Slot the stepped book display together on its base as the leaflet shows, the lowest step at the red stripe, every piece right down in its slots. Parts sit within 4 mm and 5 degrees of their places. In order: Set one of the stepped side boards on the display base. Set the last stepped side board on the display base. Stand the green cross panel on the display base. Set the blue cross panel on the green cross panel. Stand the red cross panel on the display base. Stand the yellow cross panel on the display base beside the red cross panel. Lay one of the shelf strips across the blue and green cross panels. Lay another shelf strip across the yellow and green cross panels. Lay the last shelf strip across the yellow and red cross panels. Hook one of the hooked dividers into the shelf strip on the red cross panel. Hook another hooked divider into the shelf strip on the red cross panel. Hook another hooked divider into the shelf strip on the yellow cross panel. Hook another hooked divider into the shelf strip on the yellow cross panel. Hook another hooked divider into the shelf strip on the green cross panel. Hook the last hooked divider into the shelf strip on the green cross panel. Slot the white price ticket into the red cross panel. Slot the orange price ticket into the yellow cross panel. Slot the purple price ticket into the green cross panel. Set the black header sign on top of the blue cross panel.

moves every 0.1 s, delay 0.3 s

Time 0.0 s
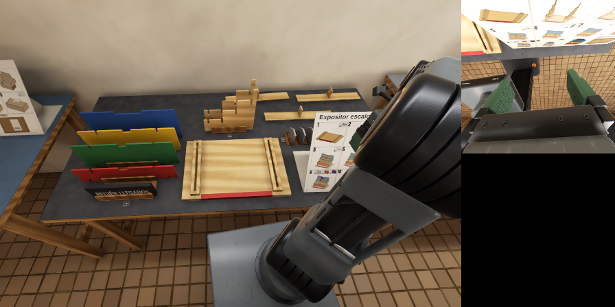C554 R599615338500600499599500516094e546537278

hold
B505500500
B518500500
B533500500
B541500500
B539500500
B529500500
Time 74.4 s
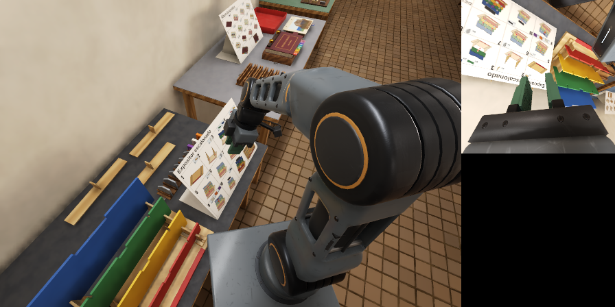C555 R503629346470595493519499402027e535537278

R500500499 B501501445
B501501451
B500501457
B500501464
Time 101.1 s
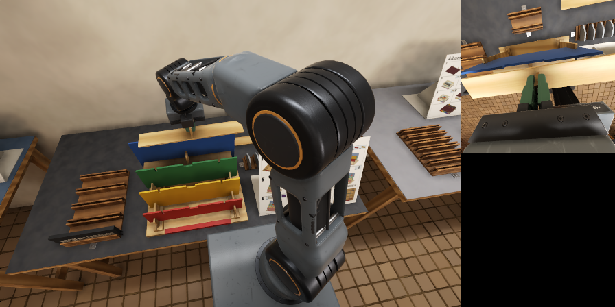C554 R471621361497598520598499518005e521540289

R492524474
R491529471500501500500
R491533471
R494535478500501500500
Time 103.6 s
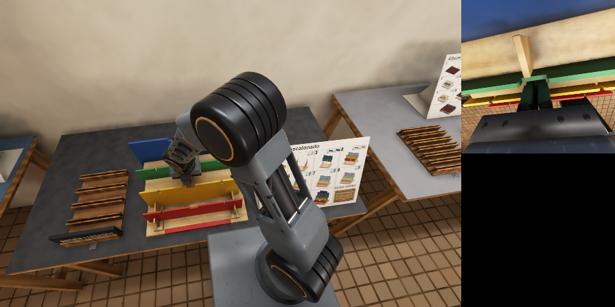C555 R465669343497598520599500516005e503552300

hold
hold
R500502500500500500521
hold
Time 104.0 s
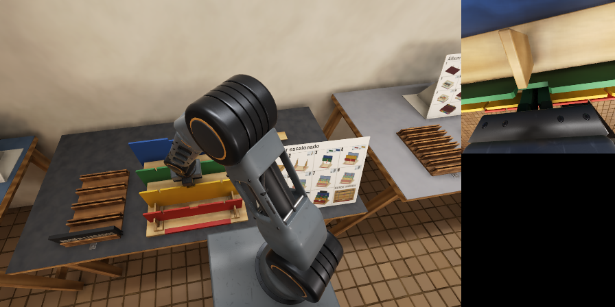C554 R465672343497598520599500516005e502552301

hold
hold
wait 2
R500494500
R500484500
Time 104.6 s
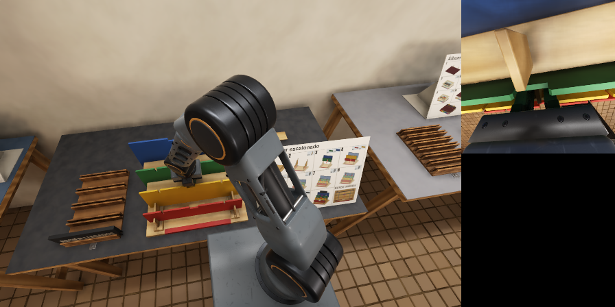C555 R465672343497598520599500516023e502553301

R500472500
R501460500
R502451501
R503447503
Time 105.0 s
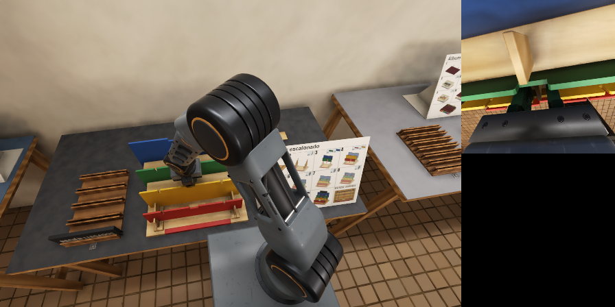C555 R465667343497598520599500516026e505549298

R508449509
R515454517
R523463526
R529474534
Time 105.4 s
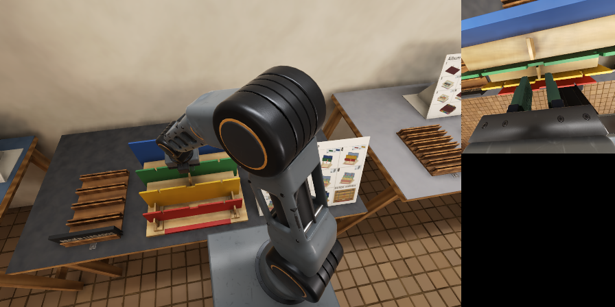C554 R466646344497598521599500516026e517542288

R533484539
R535492541
R536499541
R536504541
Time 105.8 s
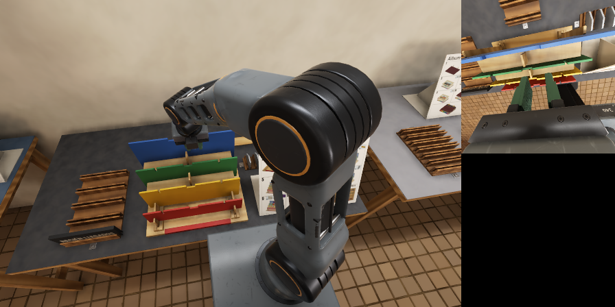C554 R477631357497598520599500516026e523540288

R535507542
R535508542
R536509541
R536510541
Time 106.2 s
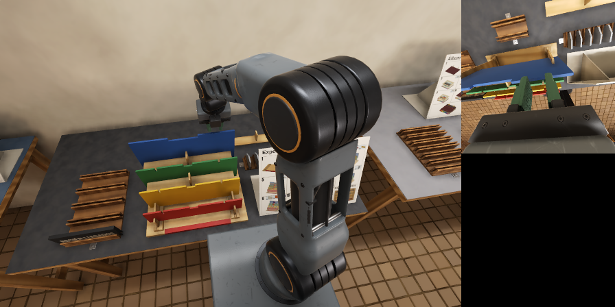C554 R493631375497598520599500516026e525543298

R535512541
R535515541
R533520539
R531526537
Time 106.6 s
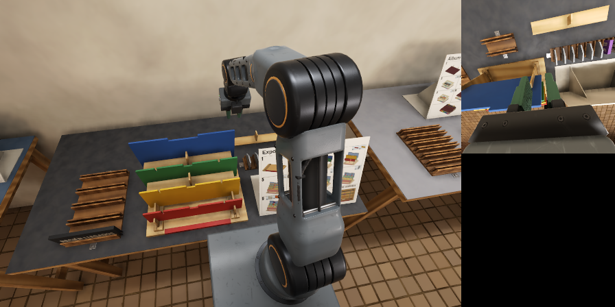C554 R506634390497598520599500516026e527547307

R529533534
R525539530
R521544526501501500500
R517549521
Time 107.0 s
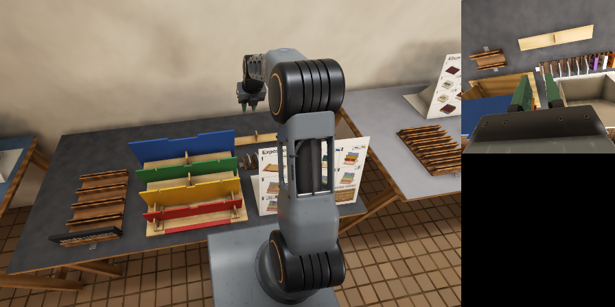C554 R523644409497598519599500516026e533560325

R513552516
R510554512
R507553509
R504552506
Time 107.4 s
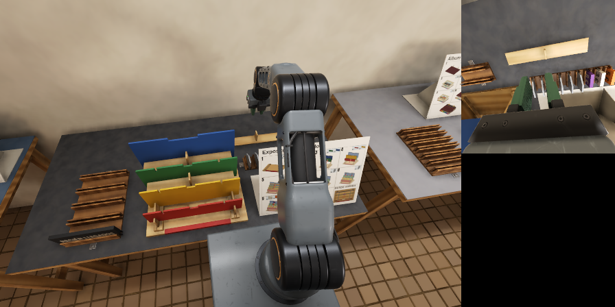C555 R532664419497598520599500515026e536576336

R502545503
R500534501
R499522501
R499511500
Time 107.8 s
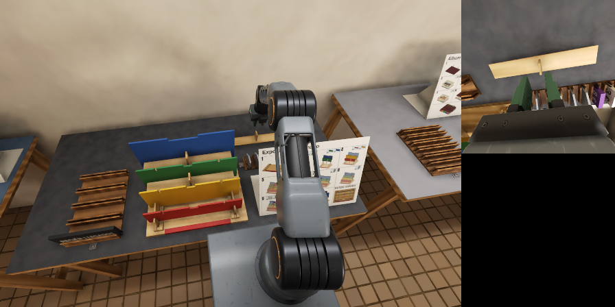C555 R535686423497598520599500515026e537591343

hold
hold
hold
hold
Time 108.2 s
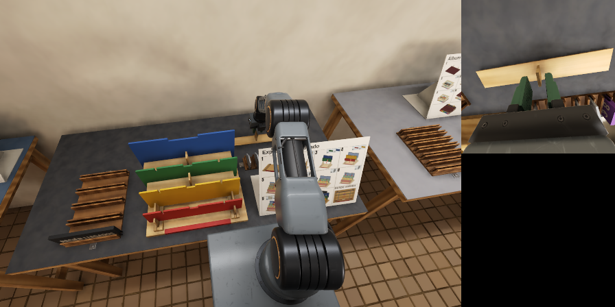C555 R535694423497598520599500515026e537595344

R500509500
R500517500500500499500
R500520500
R500518500
R500514500
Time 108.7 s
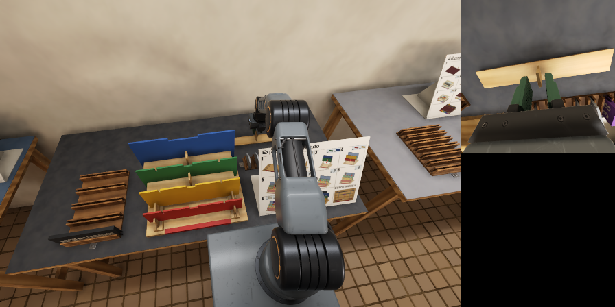C554 R535697423497598520599500515026e537598345

R500511500
hold
hold
hold
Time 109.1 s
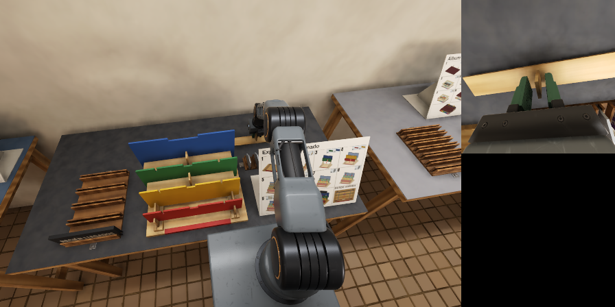C555 R535704423498598520599499515026e537604346

R500500500500500500474
hold
hold
hold
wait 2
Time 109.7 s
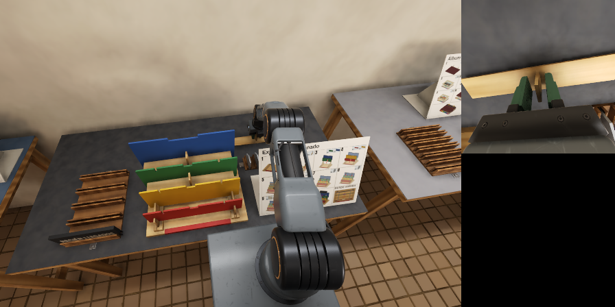C555 R535705423498598520599499515026e537604346

hold
hold
R500499500
R500490500
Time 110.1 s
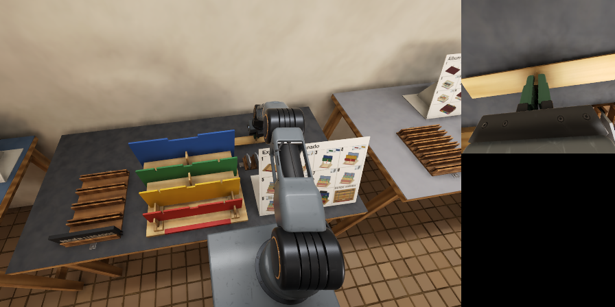C555 R535705423498598520599499515006e537604346

R500479500
R500466499
R499455499
R498448498
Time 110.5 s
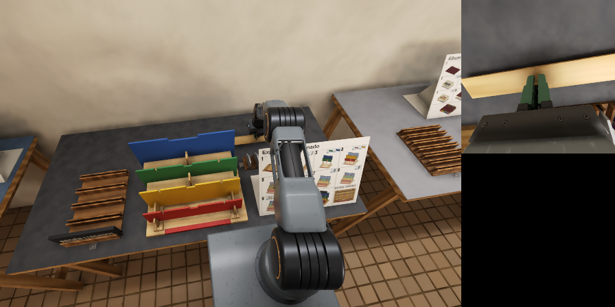C555 R535701423498598520599499515005e537600345

R498446496
R497446495
R496447494
R494447491
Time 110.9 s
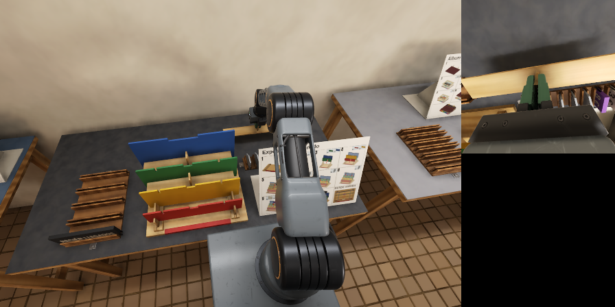C555 R534679422498598521599499515005e536584340

R492447489
R490448486
R488450484
R485453480
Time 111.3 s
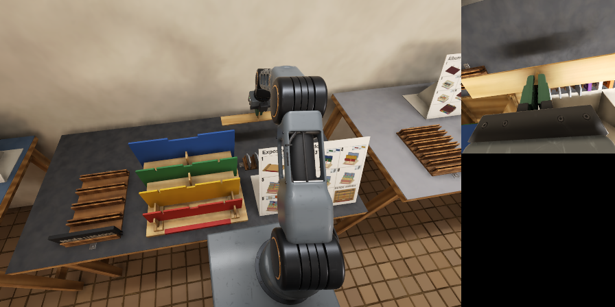C554 R532655419498598521599499515005e535569332

R482456475
R479462469
R476468465
R472477461
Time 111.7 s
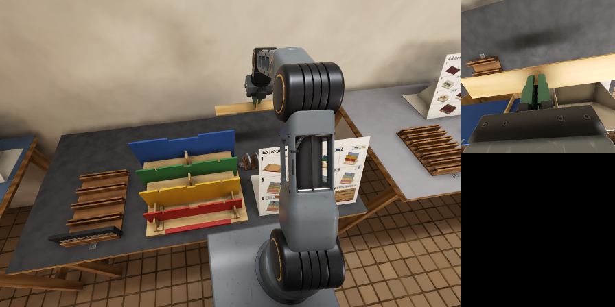C555 R527637411498598521599499515005e534559323

R470485458
R469492457
R469497456
R468500455
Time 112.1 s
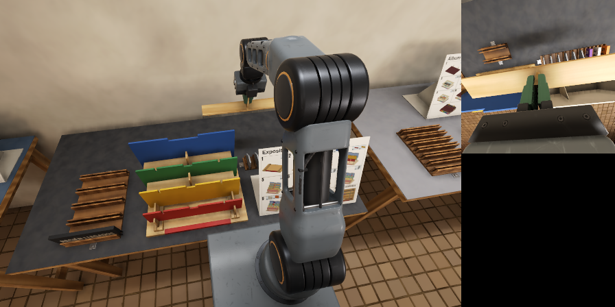C555 R514624393498598521599499515005e530545304

R468500455499499501500
R468500455
R468501455
R469502455
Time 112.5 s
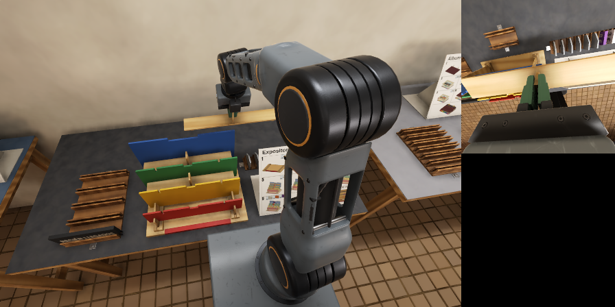C554 R500623374498598521599499516005e529540291

R469504456
R469508457
R469513457
R470519458
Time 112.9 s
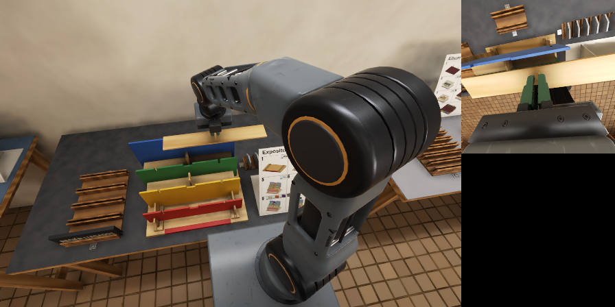C554 R488623356497598521599499516005e530538282

R473526461
R477536468
R481543475
R487549483
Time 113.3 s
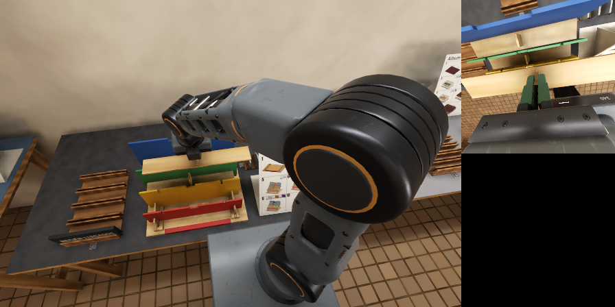C554 R474632336497598521599499516005e528537277

R492552489
R497552495
R499548498500500500500
R500538499
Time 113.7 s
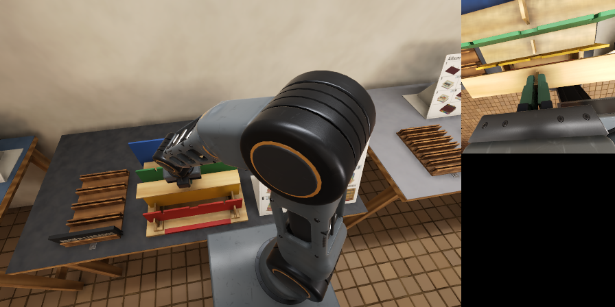C554 R468649328497598520599499516005e519539282

R500527499
R500514500
R500505500
R500501500
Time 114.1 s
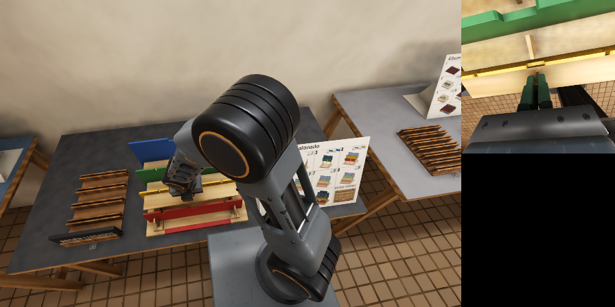C555 R468668327497598520599499516005e506546290

hold
hold
R500504502
R500508503
R500510503
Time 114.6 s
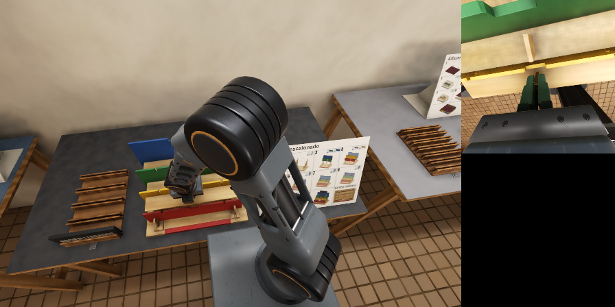C555 R467671327497598520599500516005e504548292

R500510501
R500514500
R500517500
R500518500
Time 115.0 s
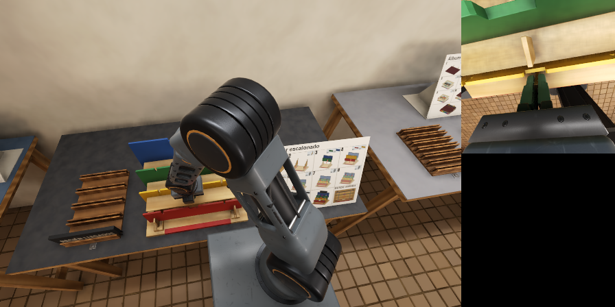C554 R467674328497598520599500516005e501551295

R500516499
R500512499
R500507500
R500503500
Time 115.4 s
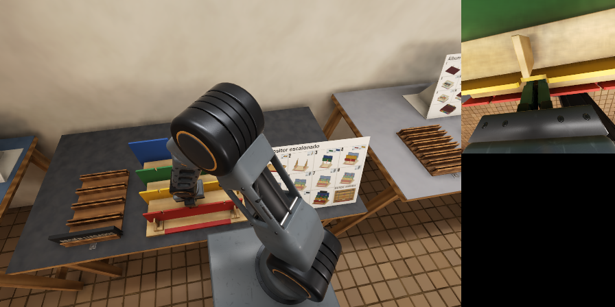C554 R467682328497598520599500516005e496555298

hold
R500502500
hold
hold
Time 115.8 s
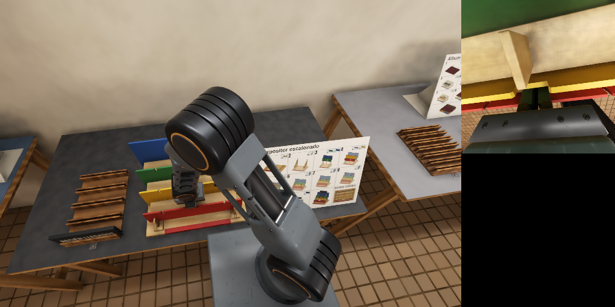C554 R467684328497598520599500516005e495556299

R500502500500500500521
hold
hold
hold
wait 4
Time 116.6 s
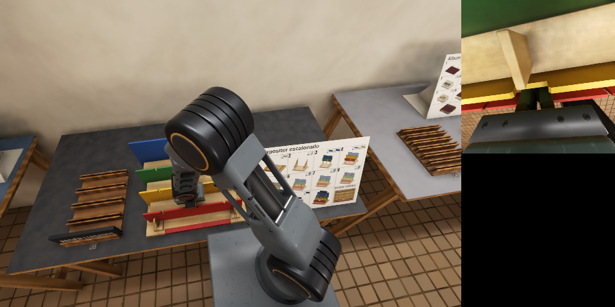C554 R467685328497598520599500516013e495557299

R500494500500500500496
R501485500
R501472500
R501460500
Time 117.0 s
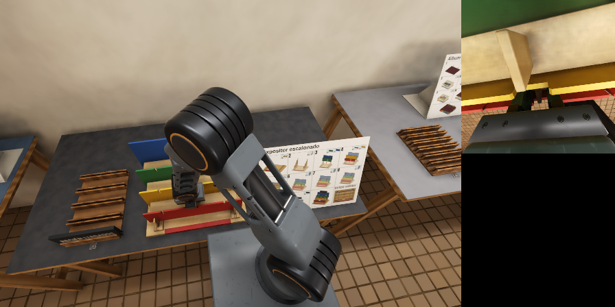C555 R467684328497598520599500516026e495556299

R502452501
R506450503499500499500
R514454508498500499500
R524460515497500499500
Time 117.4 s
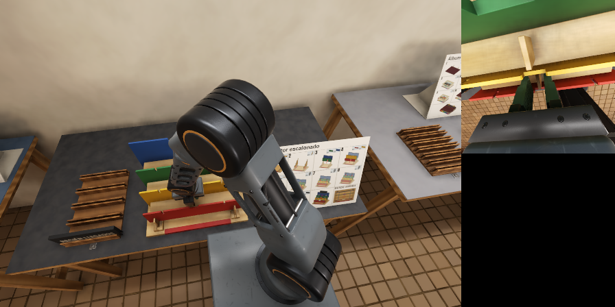C554 R468670328497598520599500516022e506546291

R533468521496500499500
R540476525495500499500
R544484528495500499500
R546490530496500499500
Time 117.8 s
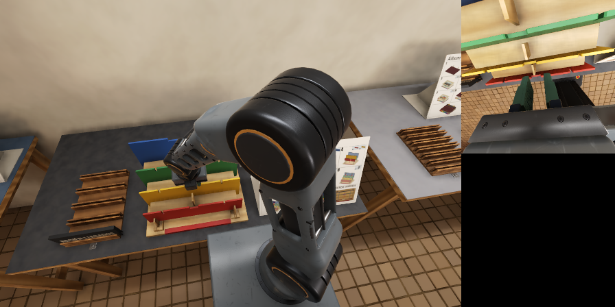C554 R475651333497598517599500516022e521539284

R547495530496500498500
R547498530495501498500
R547500530495501498500
R548501530495500498500
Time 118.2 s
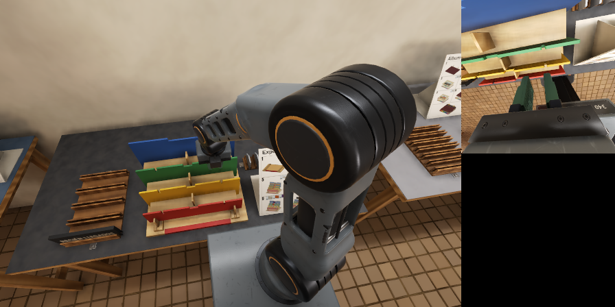C554 R494644345498599510599500517022e528538285

R548501530495500498500
R548501530495500498500
R548501530495500498500
R548500530495501498500
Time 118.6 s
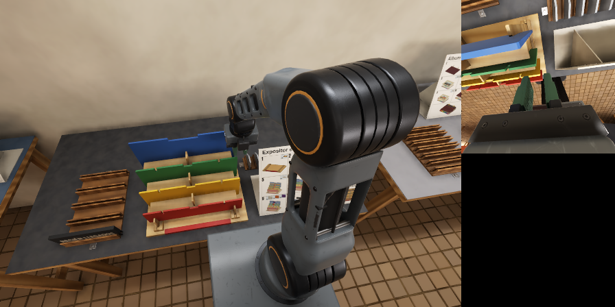C554 R512644356499600503599500517022e531540291

R548501530495501498500
R548504530496500498500
R547508529496500498500
R546512528495500498500
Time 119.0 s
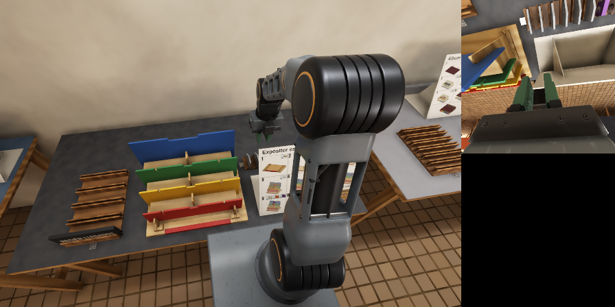C554 R535643371501600494599500516022e538545306

R545519528495500498500
R542527526496500499500
R536535522496500499500
R530543518497501498500
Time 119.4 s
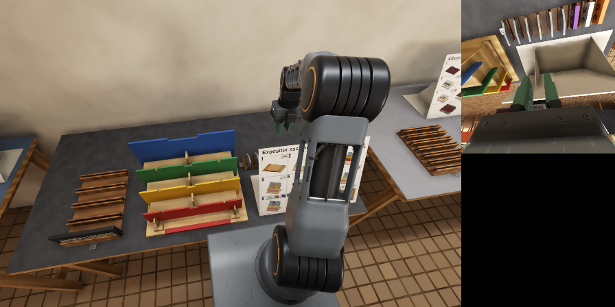C554 R555647383502599486599500516022e545556319

R521549513
R513553508499500499500
R508552501
R506547492
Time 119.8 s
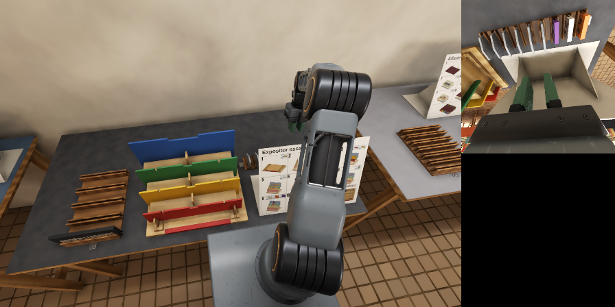C555 R570663392503598481599500516022e552571332

R504538488
R502529489
R500520494
R500510497
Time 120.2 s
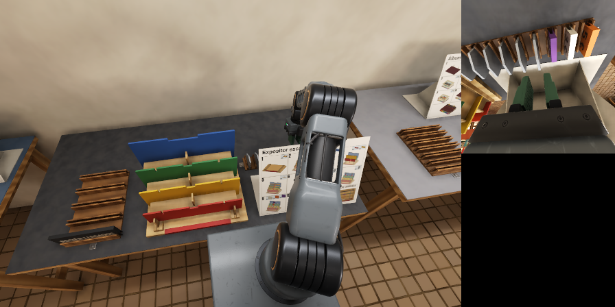C555 R573684391503598480599500516022e555582337

R500503499
hold
hold
hold
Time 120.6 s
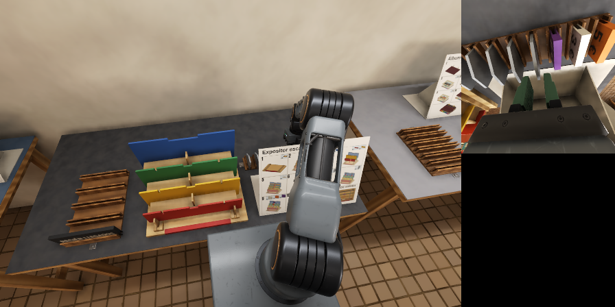C555 R573691388503598480599500516022e556584338

R500510500
R500521501
R500523501
R500519501
R500511500
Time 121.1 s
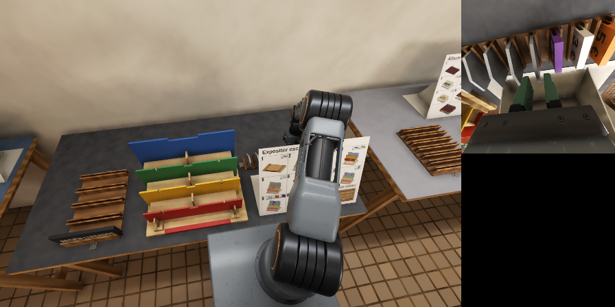C554 R573696388503598480599500516022e556588340

R500503500
hold
R500499500500500500478
R500500500
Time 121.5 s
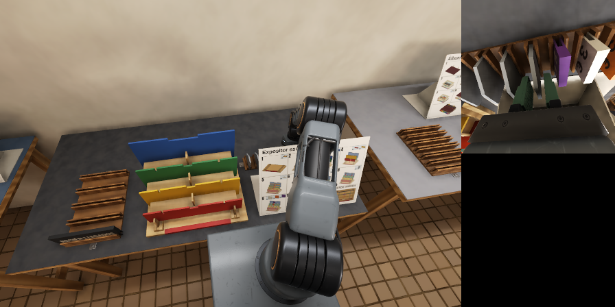C555 R573701389503598480599500516022e556592341

hold
hold
hold
hold
hold
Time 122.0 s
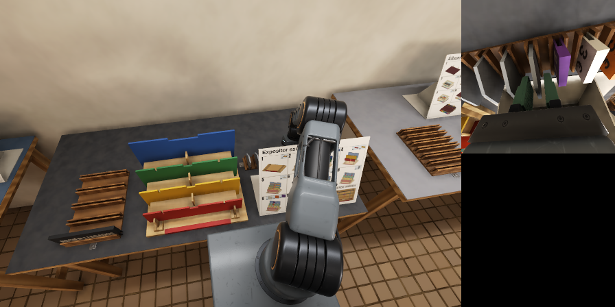C554 R573701389503598480599500516015e556591341

hold
R500498500
R500491500
R500481501
R499470504
